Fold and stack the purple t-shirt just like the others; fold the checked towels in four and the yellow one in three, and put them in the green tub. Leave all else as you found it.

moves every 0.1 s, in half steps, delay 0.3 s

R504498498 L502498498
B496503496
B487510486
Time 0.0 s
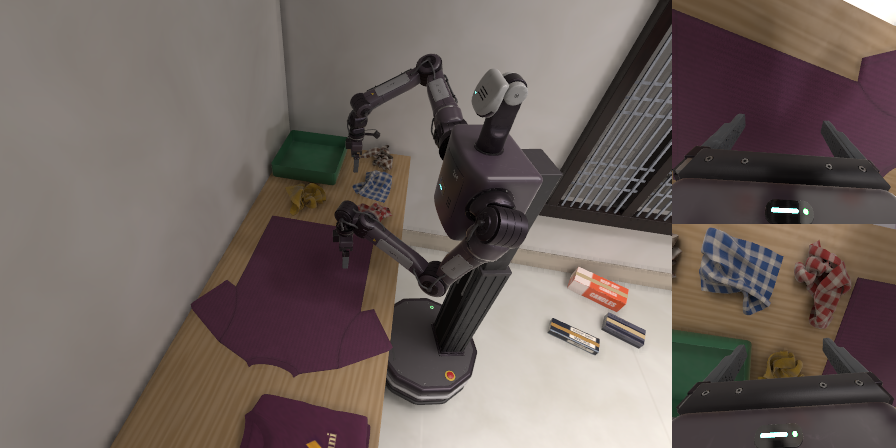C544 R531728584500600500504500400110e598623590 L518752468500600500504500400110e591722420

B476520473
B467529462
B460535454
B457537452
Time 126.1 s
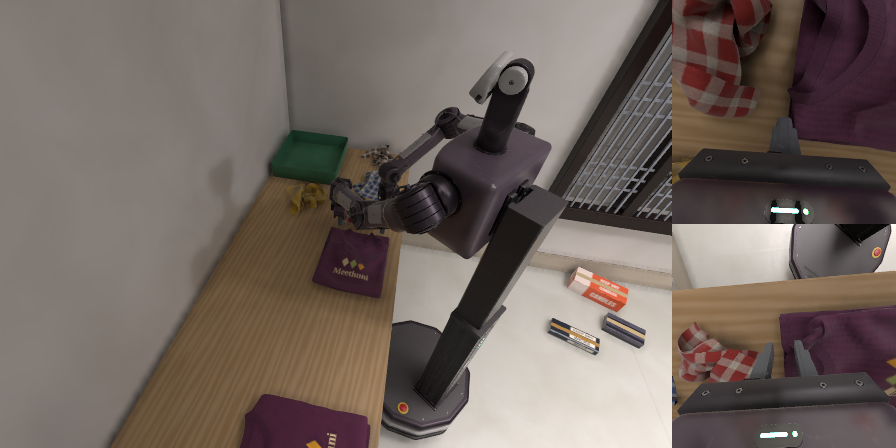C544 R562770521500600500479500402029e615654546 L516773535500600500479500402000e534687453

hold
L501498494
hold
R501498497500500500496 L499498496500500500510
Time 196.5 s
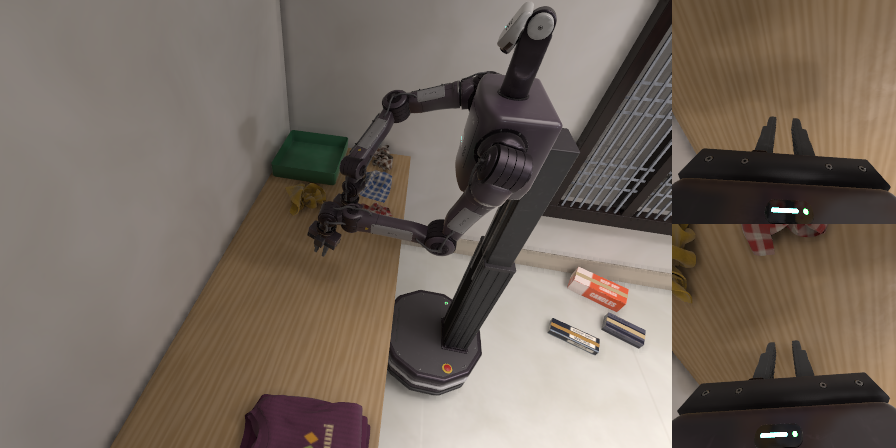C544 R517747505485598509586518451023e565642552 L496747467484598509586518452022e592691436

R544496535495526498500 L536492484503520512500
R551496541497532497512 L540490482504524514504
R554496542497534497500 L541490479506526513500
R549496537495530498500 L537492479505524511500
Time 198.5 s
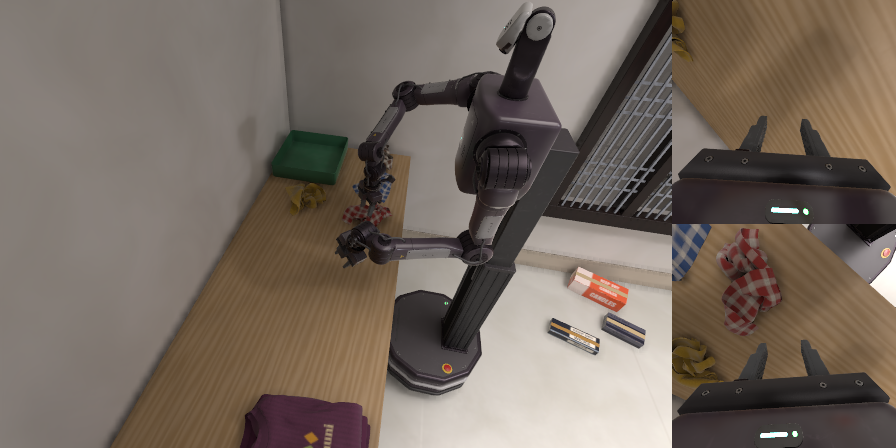C544 R545745527495600506539508408048e581645583 L518742454470590530545541421048e619694431

R549498537496532495500 L540492476506526513500e519500478
R551498536494532496503e547490540 L539492476506526513503e521498453
R548496533495530498500 L538490478505524511500e521494440
R539494528497526499500 L536492484504520509500e521492440
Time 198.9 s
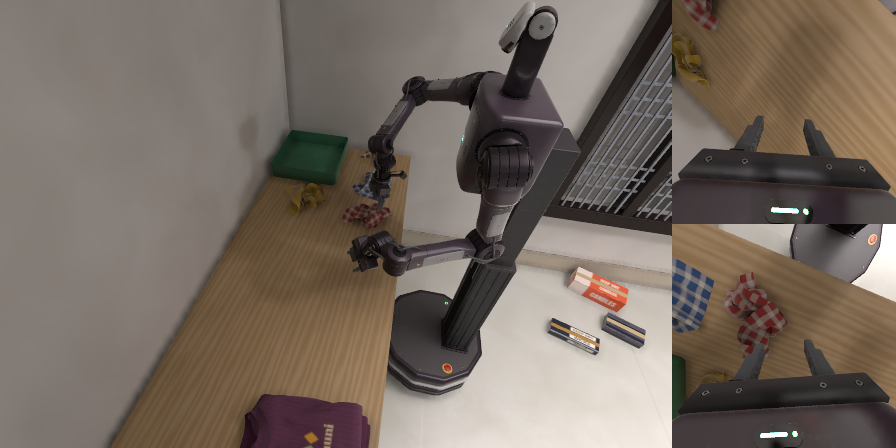C544 R557745537498600503515503401057e591644593 L527740450467586540524548416057e625693429

R530498522499518498500 L526494489503514507500e515492451
R519500513499510498500 L516496491502508504500e509494465
R510500507499506498500 L506498495501504502500e502496479
hold
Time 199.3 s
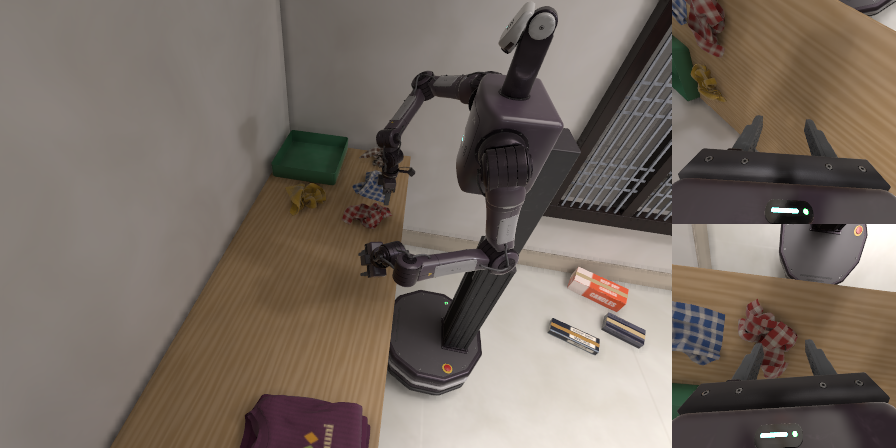C544 R566744543500600501496501400060e600642600 L534738446468582548507552415060e630692417

hold
hold
hold
hold
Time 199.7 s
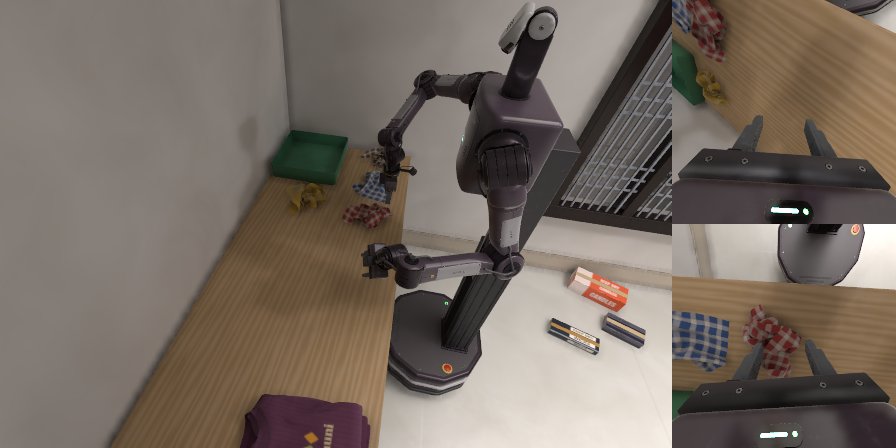C544 R566744544500600500493500400060e601642600 L535738445468582548505552415060e631691415

hold
L501500497
hold
R502498499
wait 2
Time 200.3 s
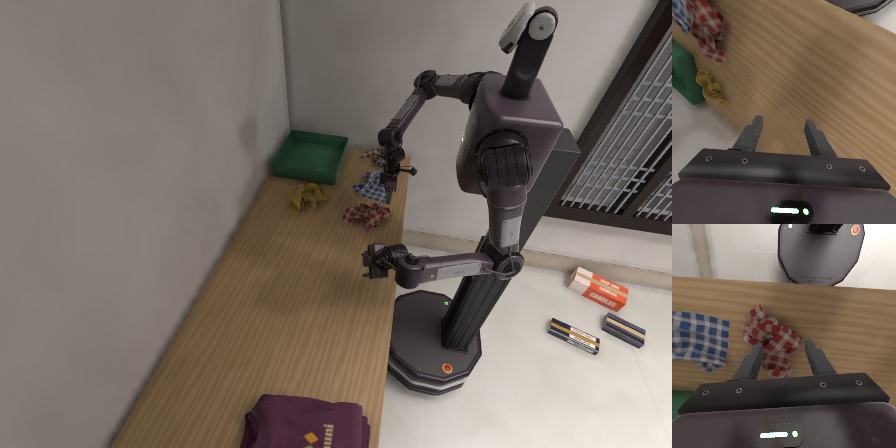C544 R567744544500600500493500400060e601642600 L535738445468582548505552415060e631691415

R503504503500502500500
R508510507500504500497
R514520516500508500500
R516528521501512502500
R519536527499516503500
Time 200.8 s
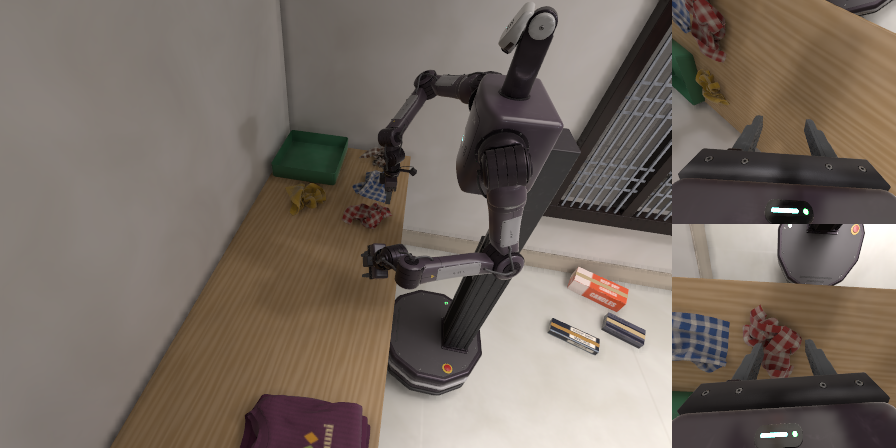C544 R567745545501600500492500400060e602642601 L535738445468582548505552415060e631691415

R521542532498520501493
R522544534500520500500
R523544531500518500497
R521538528500516500500
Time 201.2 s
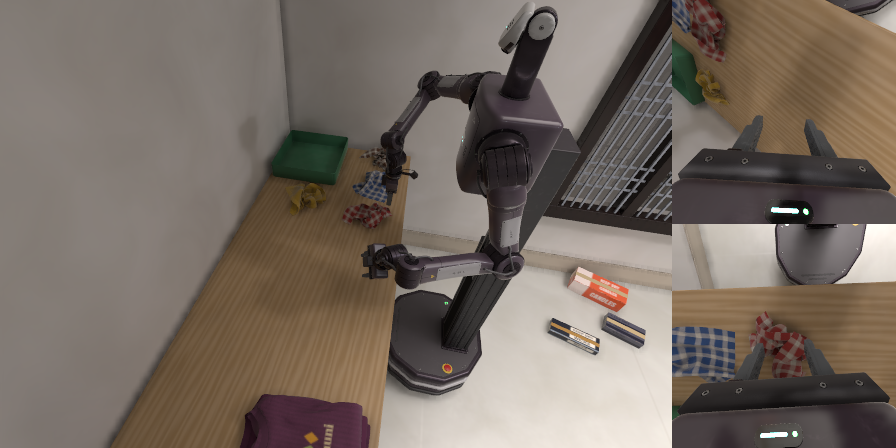C544 R571753551500600500480500402050e608644603 L535738445468582548505552415060e631691415

R517532523500514500500
R511522515501510502500
R509512509501506502500
hold
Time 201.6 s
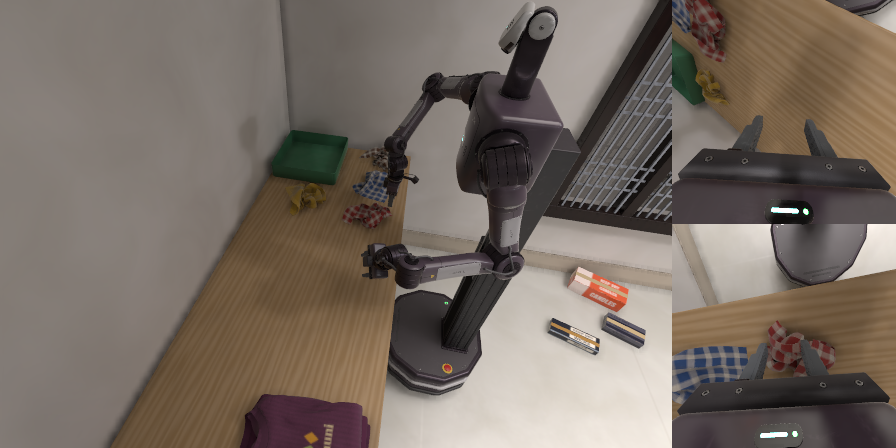C544 R575762557500600500467500406047e612646603 L535738445468582548505552415060e631691415

R502500499
hold
hold
hold
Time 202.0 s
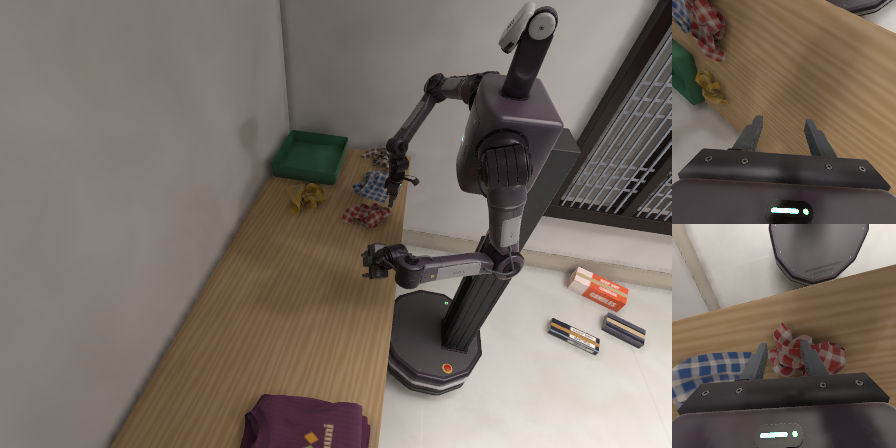C544 R576764559500600500465500406047e613646604 L535738445468582548505552415060e631691415

hold
R501498497
hold
R501498497
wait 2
R502506499
R500512500
R501522502e488508492
R502532504500502500503e484512490
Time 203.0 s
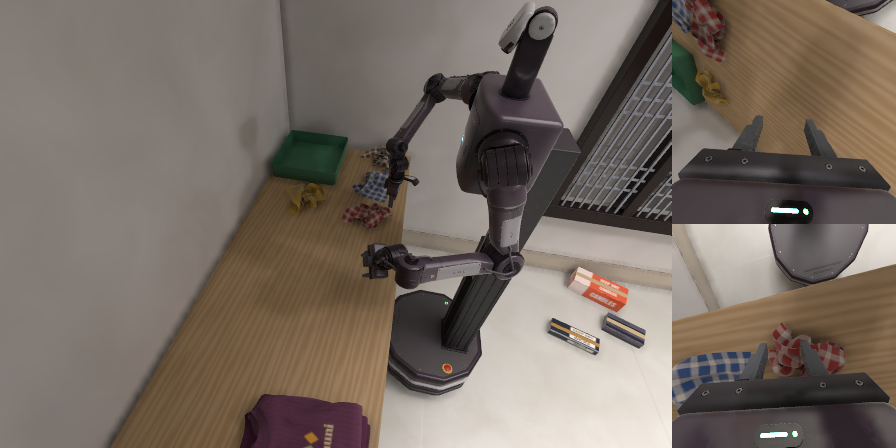C544 R576765559500600500465500406047e613647603 L535738445468582548505552415060e631691415

R501538506
R501540506500500500505
R502538504
R503536501
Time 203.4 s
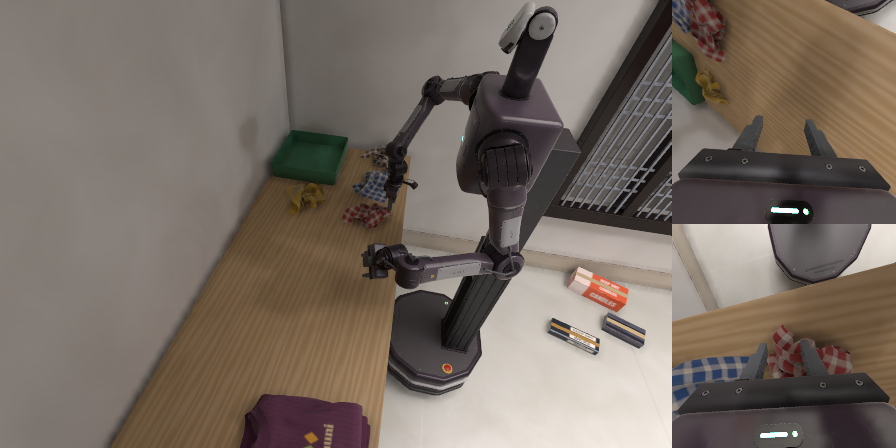C544 R576771559500600500464500407047e611649601 L535738445468582548505552415060e631691415

R501530502
R502524499
R502518499
R501514497
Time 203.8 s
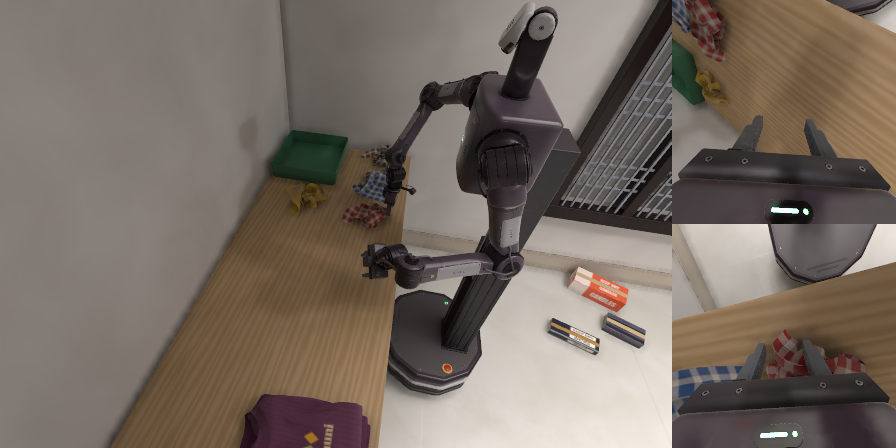C544 R576780560500600500464500407052e609654598 L535738445468582548505552415060e631691415

R502508499
R502504499
hold
hold
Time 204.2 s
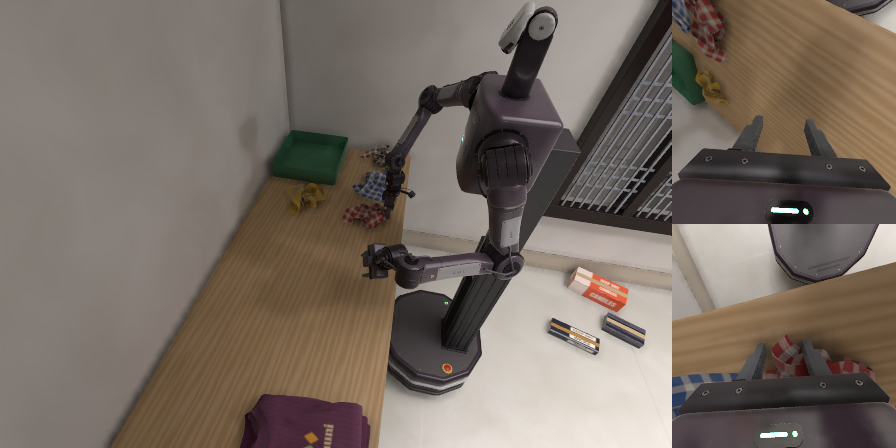C544 R576783560500600500464500407052e608656597 L535738445468582548505552415060e631691415

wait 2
R500500500
R500502500
R502504499
R502502499500500500479
hold
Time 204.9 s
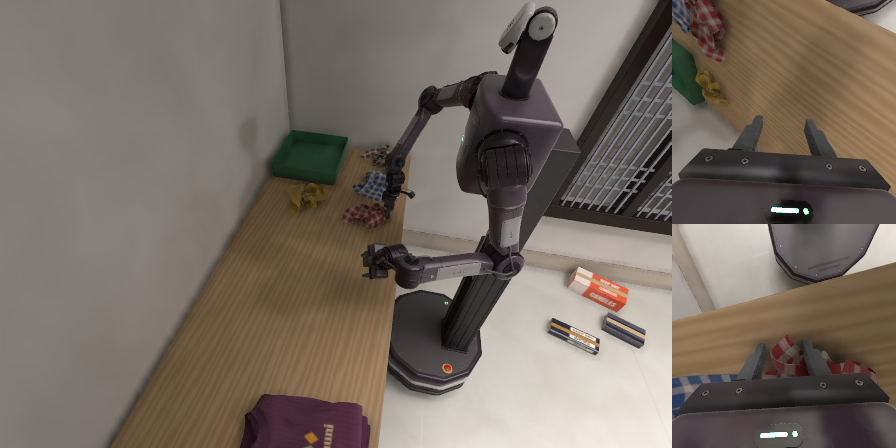C544 R575784560500600500464500407052e608656597 L535738445468582548505552415060e631691415

hold
hold
hold
hold
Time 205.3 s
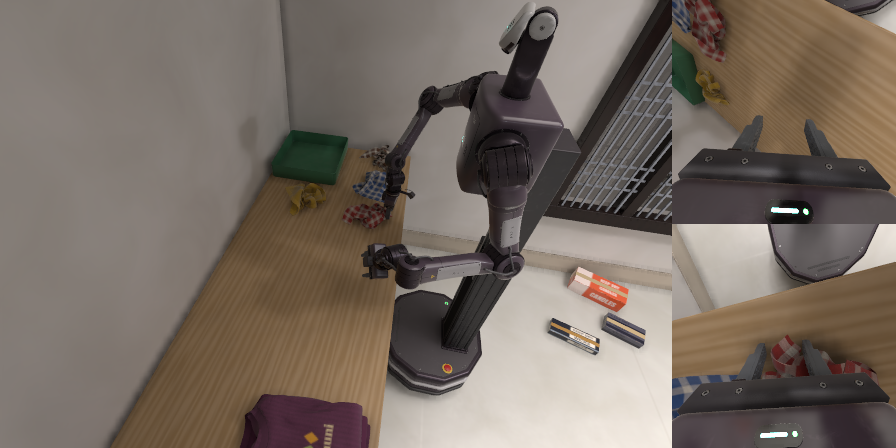C544 R575784560500600500464500407052e608656597 L535738445468582548505552415060e631691415

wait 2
R503502501500500500490
R503502501500500500490
R504502500502500499490
hold
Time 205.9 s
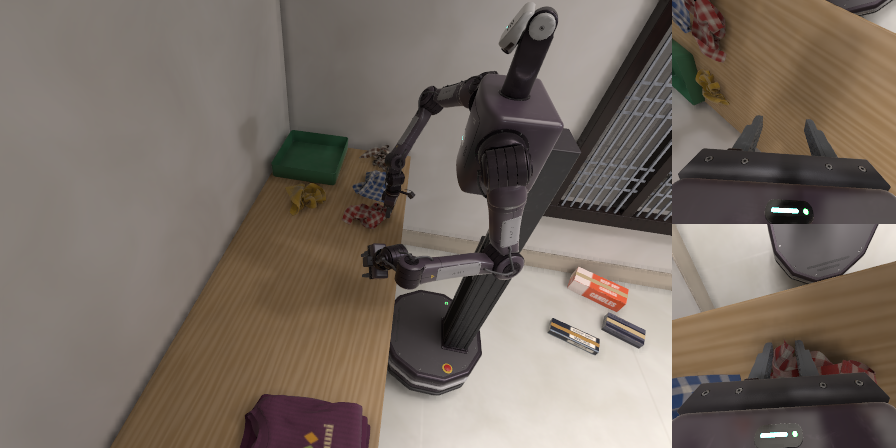C544 R575784560500600500464500407031e608656597 L535738445468582548505552415060e631691415

hold
R503502501500500500494
hold
R503502501502500499497
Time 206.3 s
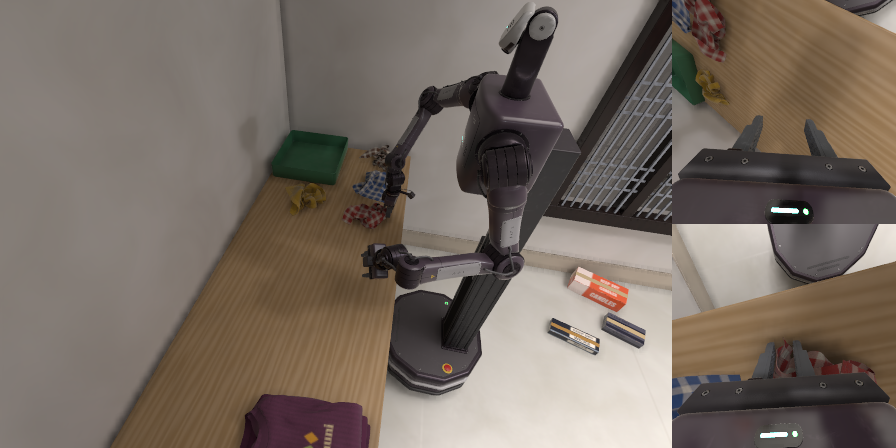C544 R575784560500600500464500407021e608656597 L535738445468582548505552415060e631691415

hold
hold
R503502501500500500494
R503502501500500500494
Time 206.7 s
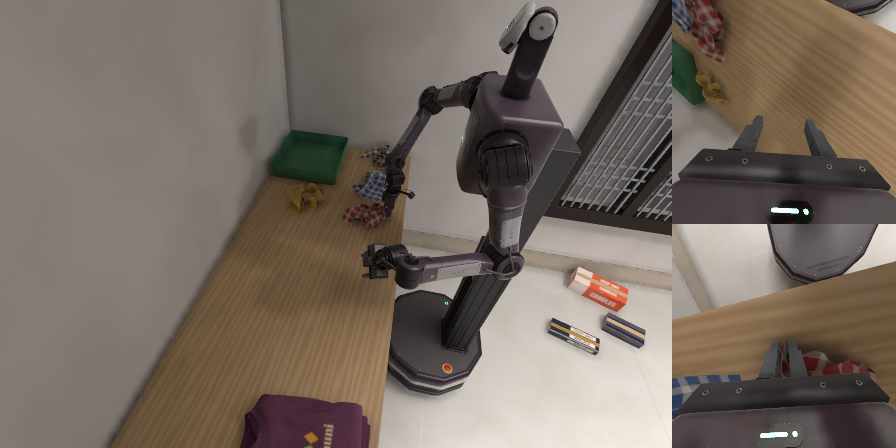C544 R575784560500600500464500407013e608656597 L535738445468582548505552415060e631691415

hold
hold
R504504500
hold
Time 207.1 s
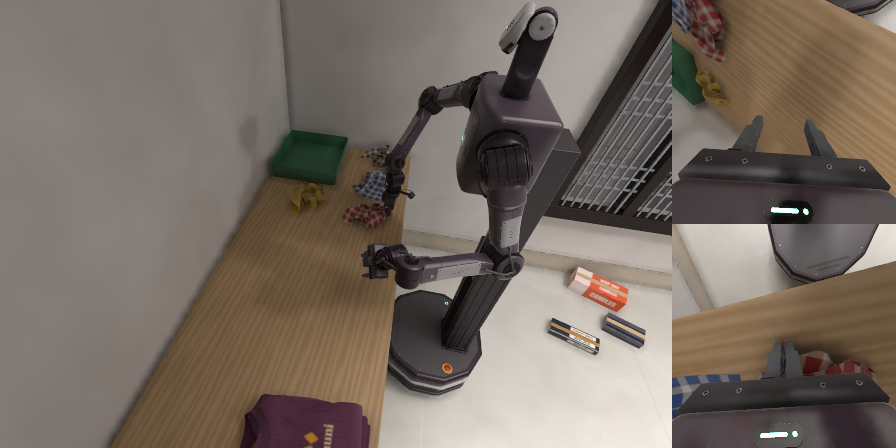C544 R575784560500600500464500407004e608656597 L535738445468582548505552415060e631691415

R504502500
hold
R503500501
R503502501
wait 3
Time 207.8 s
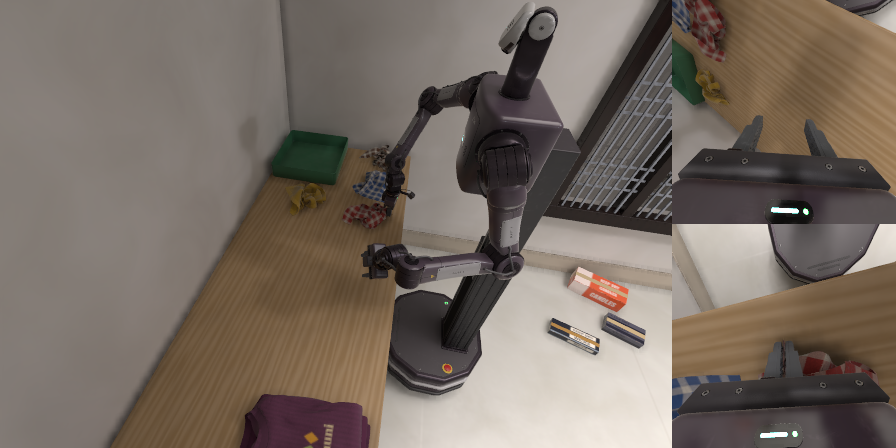C544 R575784560500600500464500407004e608657597 L535738445468582548505552415060e631691415

R502502499500500500495
hold
hold
hold
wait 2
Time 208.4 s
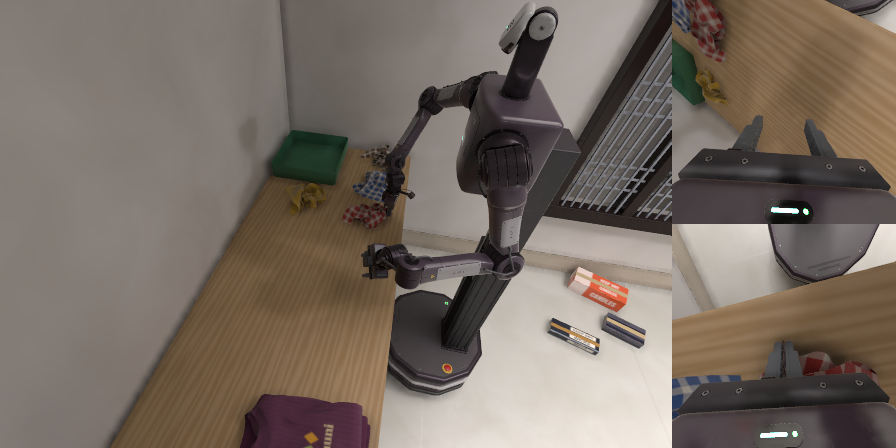C544 R575784560500600500464500407003e608657597 L535738445468582548505552415060e631691415

R502504499
hold
R502502499
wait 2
R502498499
R502494499
R501486497
R498476496
R497464497
R496456495
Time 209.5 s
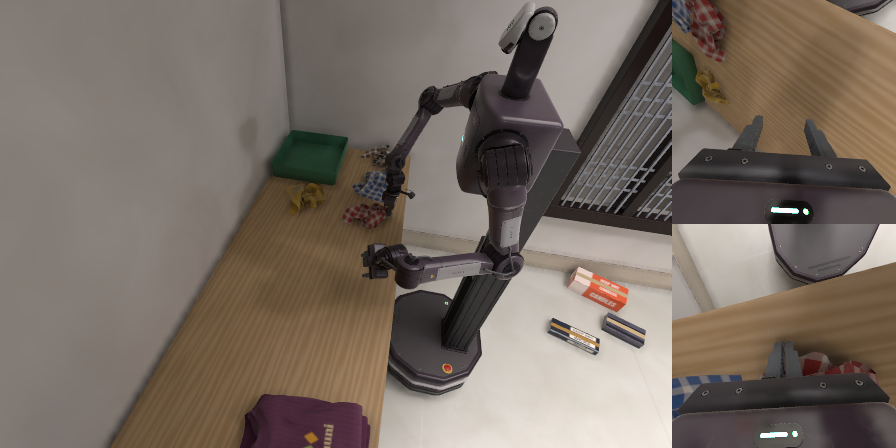C544 R575783560500600500464500407003e609656597 L535738445468582548505552415060e631691415

R495448494499496503500
R490442493500492504500
R486432493499490507500e511464519
R481424493500488509500e512458521
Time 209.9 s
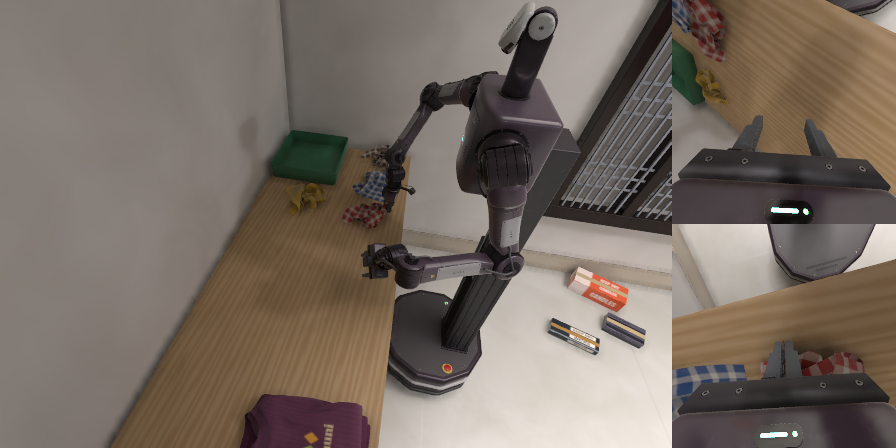C544 R574775560499600500465500406003e611651601 L535738445468582548505552415060e631691415

R479418492499488512500
R475414489498488510500
R473410488500486509500
R472410486500486509500
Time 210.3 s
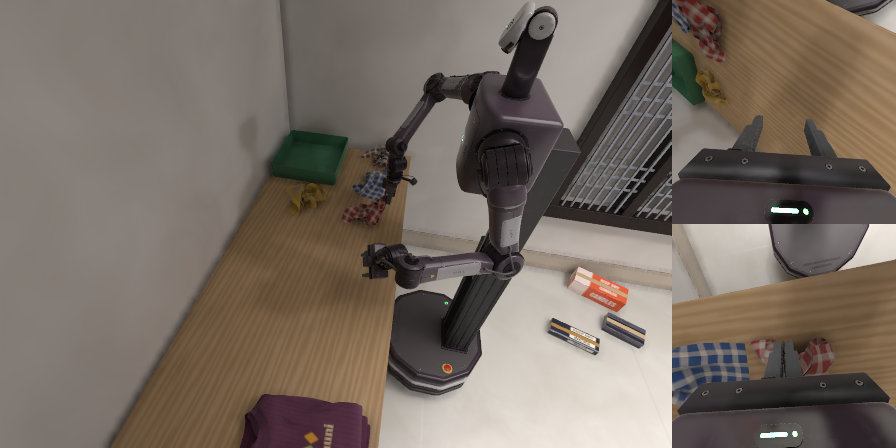C544 R571759558493600499473497404003e615643605 L535738445468582548505552415060e631691415

R471414484498488510500
R468418483498488510500
R469424479499486512500e498474505
R467430475498484516500e500476504
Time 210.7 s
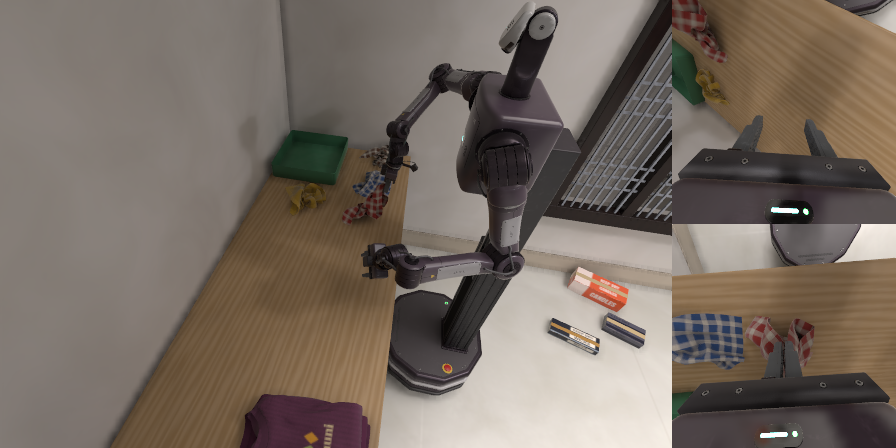C544 R564740556486599497483494402003e619635608 L535738445468582548505552415060e631691415

R465432472497482519500e501478502
R465432465497480519500e499484503
R461434458496480520500
R458436451496480520500
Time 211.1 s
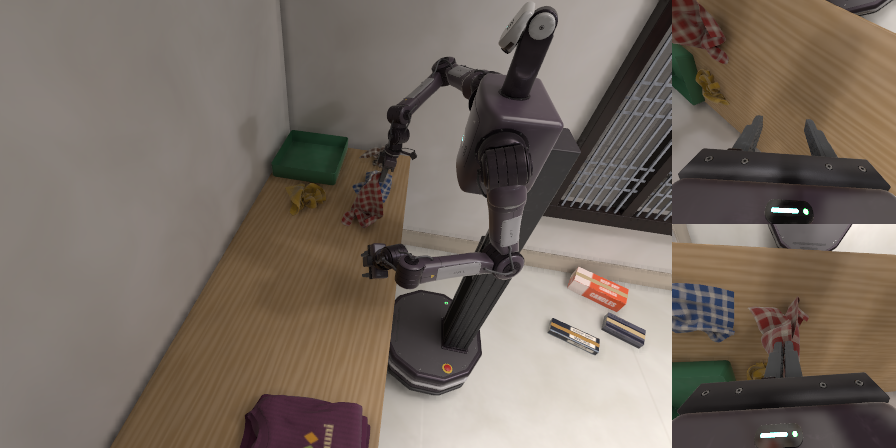C544 R557723551476597493494492400003e619630610 L535738445468582548505552415060e631691415

R458436445497480519500
R456438441497480519500
R453440435496480520500
R454440431496480520500
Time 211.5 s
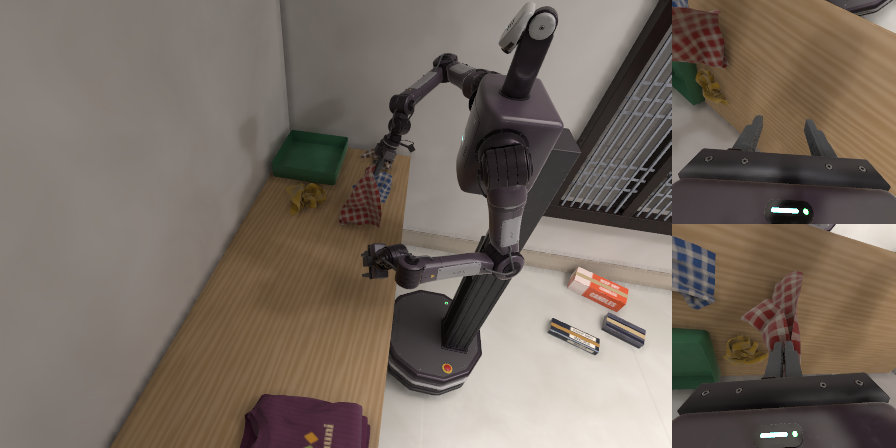C544 R548709542464592486511489401003e616628609 L535738445468582548505552415060e631691415

R452442427497480519500
R450444424497480519500e440492474
R449444420496482520500e440492470
R449448420496482520500e443492471
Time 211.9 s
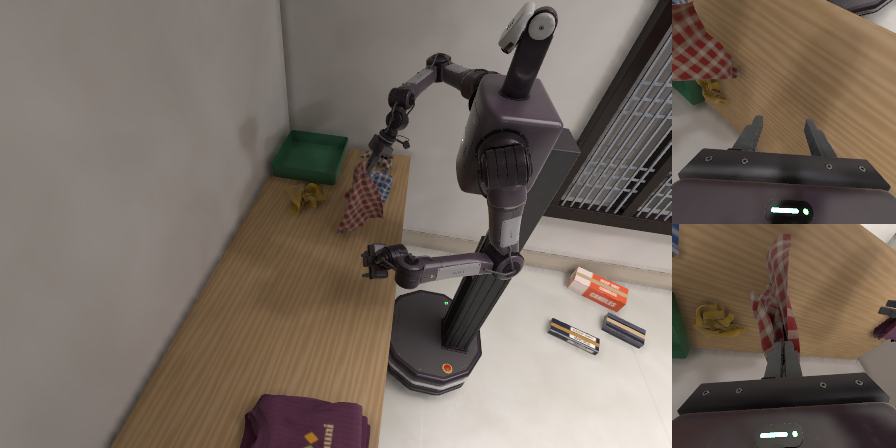C544 R537695527454586477528490404003e606628606 L535738445468582548505552415060e631691415

R453454425497482517500
R462462436498486514500
R475474454498490510500
R486484473498494505500
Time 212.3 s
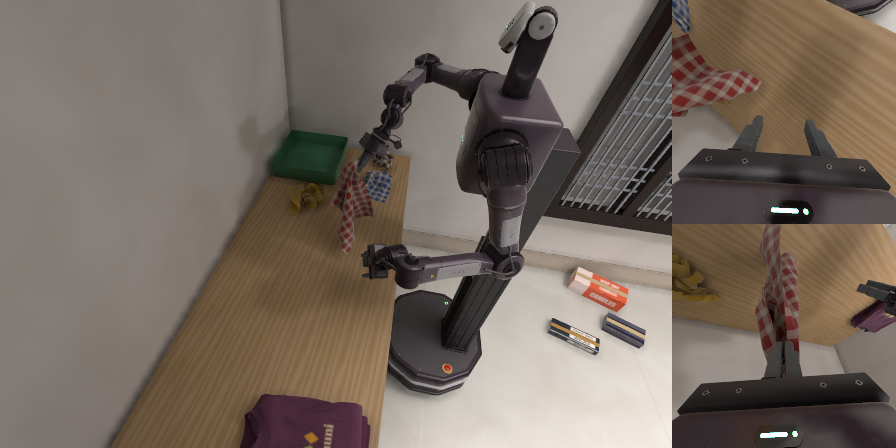C544 R525684510446578468543493410003e593626599 L535738445468582548505552415060e631691415

R495492489
R501498497499498503500
hold
hold
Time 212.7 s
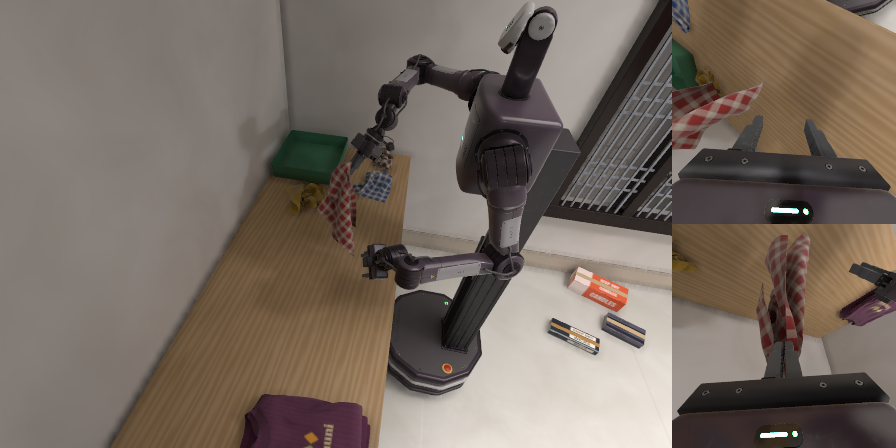C544 R519679501444574464549494413003e588626595 L535738445468582548505552415060e631691415

hold
hold
R503498501
R503498503
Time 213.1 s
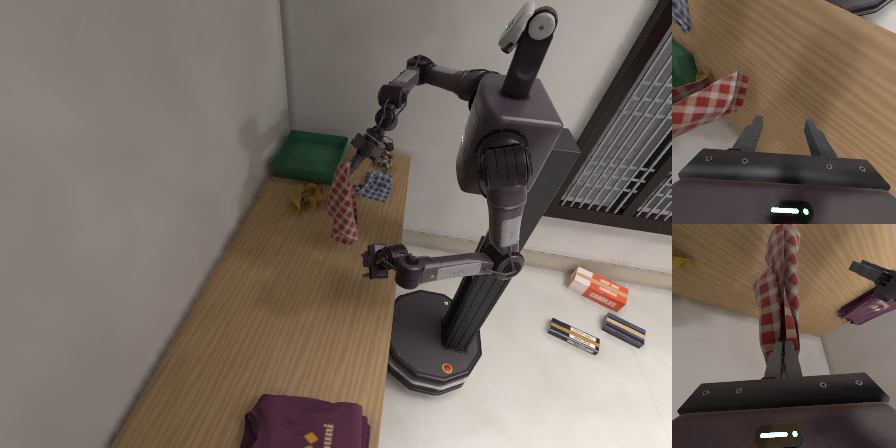C544 R519679501443574463549494413003e588626595 L535738445468582548505552415060e631691415

hold
hold
hold
hold
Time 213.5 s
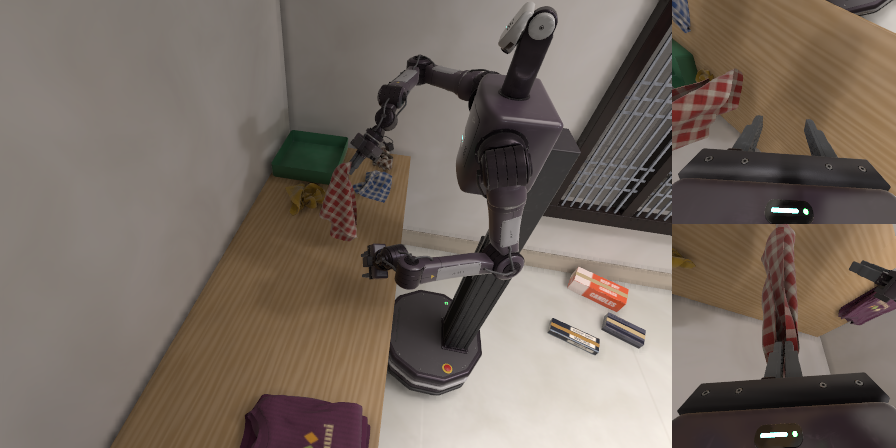C544 R519679501444574463549494413003e589626596 L535738445468582548505552415060e631691415

hold
hold
hold
hold
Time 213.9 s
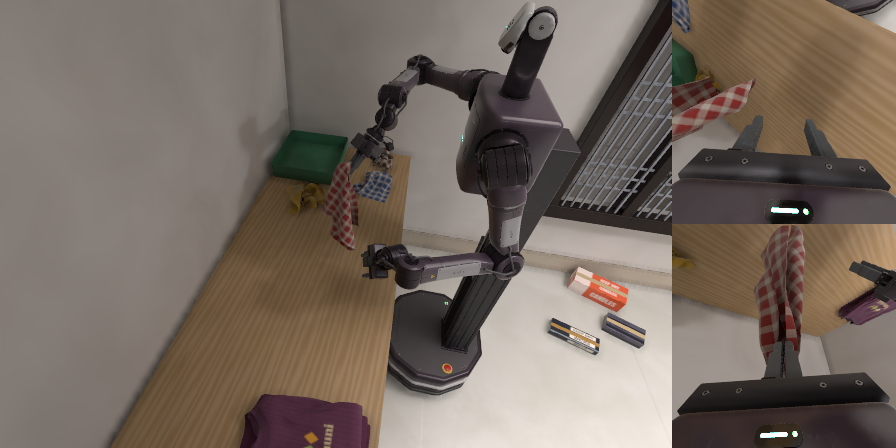C544 R519679501444574463549494413003e589626596 L535738445468582548505552415060e631691415

hold
hold
hold
hold
